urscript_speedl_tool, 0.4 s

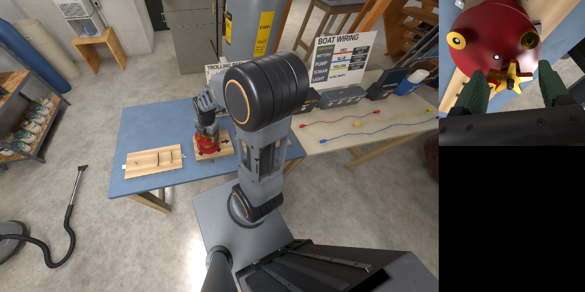R -54 561 412, 0 100 0, 85 0 -53, 66. Base. Head -22 58. Camera 1536, 0 85 53, 100 0 0

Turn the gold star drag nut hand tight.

speedl(in_tool([-0.001, -0.001, -0.002, -0.01, 0.00, -0.01]), a=5)
rq_move(141)
set_base([0.000, 0.000, 0.000])
set_head([0.00, 0.00])
